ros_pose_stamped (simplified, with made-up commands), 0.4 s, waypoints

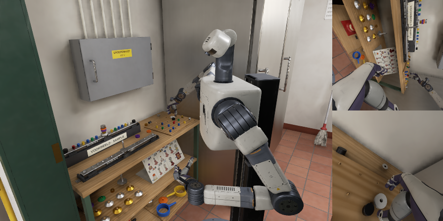R 226 -782 49, 0 -1 -100, 66 -75 1, 60, tips 15 9 125, 24 84 125, 6 84 125, -10 40 66, -21 39 59. L 215 -46 53, -29 -92 26, -64 38 66, 96, tips 15 12 123, 21 -106 124, 4 -106 125, -13 -107 122, -28 -104 102. Base. Camera 313 818 662, -2 -94 -34, -100 4 -4
right_pose: {position: {x: 0.2262, y: -0.7816, z: 0.0486}, orientation: {x: 0.937, y: 0.350, z: -0.002, w: 0.003}}
right_gripper: {position: 0.0599}
right_thumb: {thumb_x: 0.0152, thumb_y: 0.0093, thumb_z: 0.1246}
right_index: {index_x: 0.0235, index_y: 0.0841, index_z: 0.1255}
right_middle: {middle_x: 0.0060, middle_y: 0.0844, middle_z: 0.1252}
right_ring: {ring_x: -0.0102, ring_y: 0.0404, ring_z: 0.0658}
right_little: {little_x: -0.0210, little_y: 0.0392, little_z: 0.0593}
left_pose: {position: {x: 0.2153, y: -0.0456, z: 0.0531}, orientation: {x: 0.517, y: -0.323, z: 0.201, w: 0.766}}
left_gripper: {position: 0.0960}
left_thumb: {thumb_x: 0.0150, thumb_y: 0.0120, thumb_z: 0.1231}
left_index: {index_x: 0.0211, index_y: -0.1057, index_z: 0.1242}
left_middle: {middle_x: 0.0040, middle_y: -0.1062, middle_z: 0.1253}
left_ring: {ring_x: -0.0126, ring_y: -0.1069, ring_z: 0.1215}
left_little: {little_x: -0.0281, little_y: -0.1044, little_z: 0.1022}
base: {forward: 0.0000, left: 0.0000, turn_left: 0.000}

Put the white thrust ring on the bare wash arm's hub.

right_pose: {position: {x: 0.2249, y: -0.7808, z: 0.0368}, orientation: {x: 0.937, y: 0.349, z: -0.001, w: 0.002}}
right_gripper: {position: 0.0530}
right_thumb: {thumb_x: 0.0152, thumb_y: 0.0173, thumb_z: 0.1241}
right_index: {index_x: 0.0235, index_y: 0.0806, index_z: 0.1255}
right_middle: {middle_x: 0.0060, middle_y: 0.0809, middle_z: 0.1247}
right_ring: {ring_x: -0.0102, ring_y: 0.0404, ring_z: 0.0651}
right_little: {little_x: -0.0207, little_y: 0.0391, little_z: 0.0597}
left_pose: {position: {x: 0.2154, y: -0.0457, z: 0.0532}, orientation: {x: 0.518, y: -0.323, z: 0.201, w: 0.766}}
base: {forward: -0.0001, left: 0.0000, turn_left: 0.000}
